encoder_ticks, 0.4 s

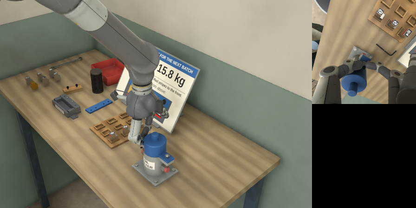R joints 54 56 29 92 -50 49 -45, 553 -327 102, 0 0 -100, 91 42 0, 5, tips 0 -15 159, 30 124 157, 0 13 161, -30 125 157. Torso joints 928. Base. Camera -11 -1001 818, 56 61 -56, 74 -68 0
2667,2687,2378,3096,1480,2602,1532,5,0,-15,159,30,124,157,0,13,161,-30,125,157,928,0,0,2048

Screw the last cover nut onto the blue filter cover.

2607,2667,2293,3091,1595,2569,1913,1,0,-10,155,30,117,163,0,3,154,-30,115,165,928,0,0,2048
